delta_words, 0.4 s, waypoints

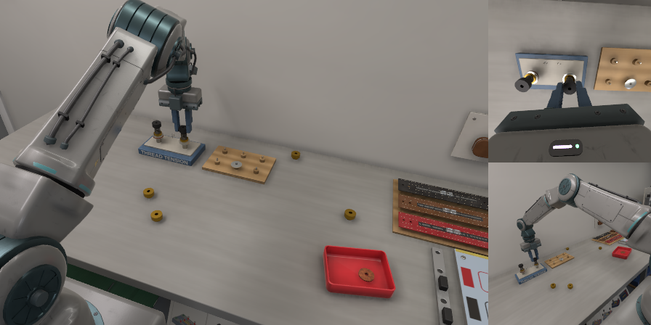R -164 519 889, 1 100 -1, 98 -1 -21, 24. Base. Camera 1435, 2 58 81, 100 -3 0

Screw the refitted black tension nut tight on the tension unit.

R right 0 cw 39 close 6 B500500500
